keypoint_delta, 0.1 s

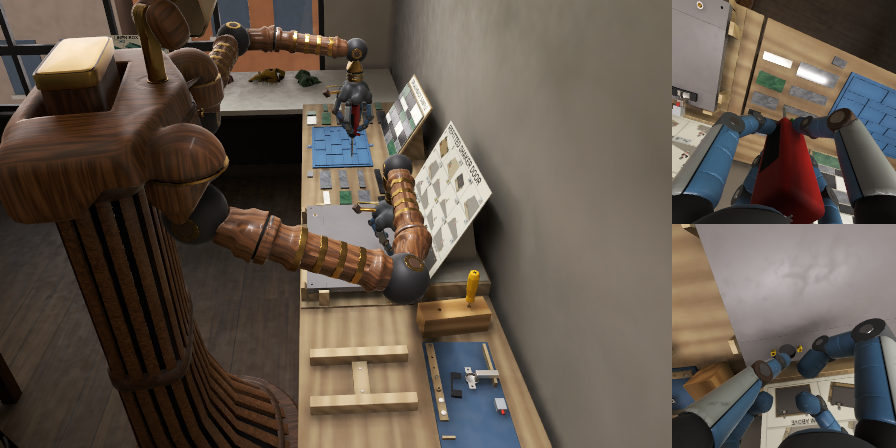R 163 970 1253, 0 100 0, 79 0 61, 15, tips 0 0 179, 34 0 133, 0 35 132, -34 0 132. L 59 816 1816, -2 100 0, -93 -2 38, 35, tips 0 30 176, 27 -2 176, -1 -25 176, -27 1 176. Base. Camera 1097, 0 57 82, 100 1 0

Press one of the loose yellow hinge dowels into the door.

R509505501506500499494500499t500500499i500500501m500500500r500500500 L500499500513500495486500506t499477486i467502479m501532480r533500479
